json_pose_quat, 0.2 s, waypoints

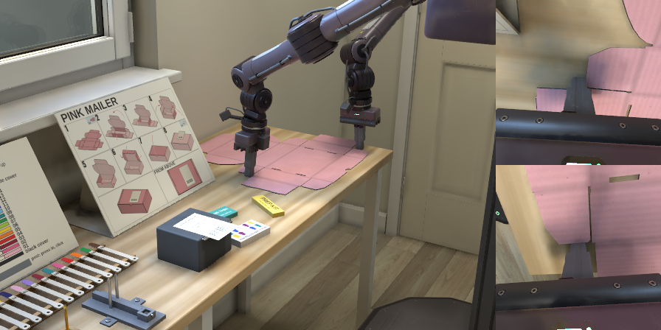R 373 -159 13, -4 -5 -100, 100 -1 -4, 0. L 542 205 13, 6 5 -100, 0 -100 -5, 0. Base. Camera -361 1713 713, 48 -80 -36, -86 -52 1
{"right": {"position": [0.373, -0.159, 0.013], "rotation": [0.003, 0.709, 0.705, -0.032], "gripper": 0.000}, "left": {"position": [0.542, 0.205, 0.013], "rotation": [0.025, -0.999, 0.002, -0.031], "gripper": 0.000}, "base": [0.000, 0.000, 0.000]}

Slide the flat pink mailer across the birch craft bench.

{"right": {"position": [0.345, -0.175, 0.010], "rotation": [0.000, 0.708, 0.705, -0.038]}, "left": {"position": [0.513, 0.188, 0.010], "rotation": [0.022, -0.999, 0.005, -0.025]}}
